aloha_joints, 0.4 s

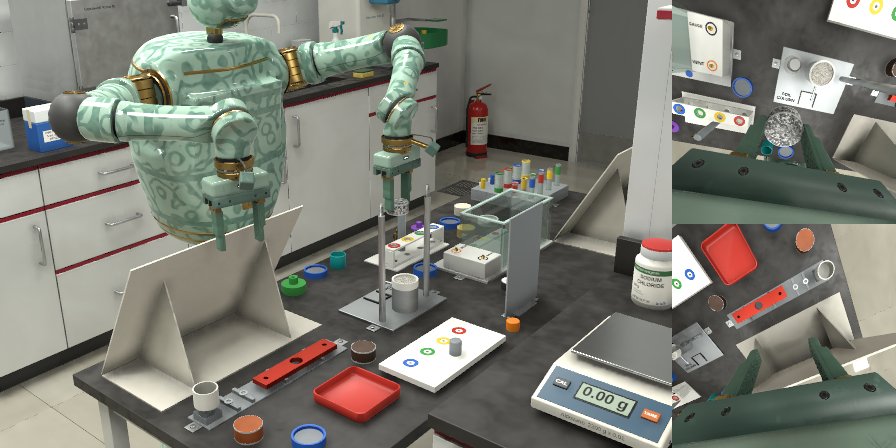R joints 109 57 -103 95 130 -105 84, 502 -341 278, 0 0 -100, -25 -97 0, 67. L joints 114 24 -120 92 129 -80 83, 503 123 221, 0 1 -100, -2 -100 -1, 47. Torso joints 341. Base. Camera 1520 -1208 794, -63 69 -35, 75 66 -3
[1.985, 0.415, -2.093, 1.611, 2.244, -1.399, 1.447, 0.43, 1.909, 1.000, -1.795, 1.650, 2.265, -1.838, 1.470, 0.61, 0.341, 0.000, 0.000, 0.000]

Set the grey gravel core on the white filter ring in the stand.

[1.793, 0.167, -2.060, 1.250, 2.220, -1.373, 1.387, 0.31, 1.909, 0.999, -1.795, 1.650, 2.266, -1.838, 1.471, 0.61, 0.341, 0.000, 0.000, 0.000]
